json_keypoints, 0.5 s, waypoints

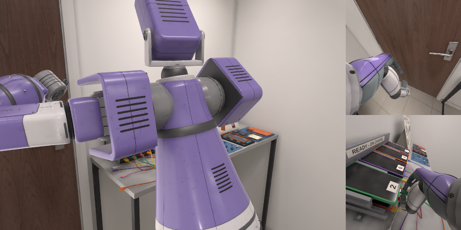R 551 -156 950, 23 -1 -97, -11 -99 -1, 5, tips 18 33 106, 18 60 108, 7 45 62, -10 43 56. L 420 261 1132, 24 -25 -94, -71 -71 0, 12, tips 18 -28 106, 18 -66 108, 6 -44 74, -10 -40 66. Base. Camera -469 435 1428, 74 -62 -27, -64 -77 1
{"right": {"points": [523.0, -154.5, 1067.2, 552.2, -143.5, 950.6, 549.5, -168.5, 950.3], "thumb": [17.6, 32.6, 106.2], "index": [18.3, 60.2, 108.0], "middle": [6.8, 45.1, 62.3], "ring": [-10.3, 43.1, 56.0]}, "left": {"points": [390.6, 291.1, 1245.0, 408.2, 250.2, 1132.4, 431.0, 272.8, 1132.3], "thumb": [17.7, -27.7, 106.0], "index": [17.5, -65.9, 108.1], "middle": [6.4, -43.6, 73.9], "ring": [-10.1, -39.9, 65.7]}, "base": [0.0, 0.0, 0.000]}

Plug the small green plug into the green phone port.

{"right": {"points": [513.7, -155.5, 1067.4, 546.3, -142.7, 951.8, 544.5, -169.3, 951.4], "thumb": [17.6, 31.6, 106.2], "index": [18.0, 61.9, 107.8], "middle": [5.8, 44.1, 71.2], "ring": [-10.2, 39.9, 64.4]}, "left": {"points": [390.7, 291.1, 1245.0, 408.2, 250.1, 1132.4, 431.2, 273.0, 1132.3], "thumb": [17.8, -27.3, 106.7], "index": [17.5, -66.1, 107.4], "middle": [6.4, -43.8, 74.1], "ring": [-10.1, -39.9, 65.8]}, "base": [-0.1, 0.0, 0.000]}
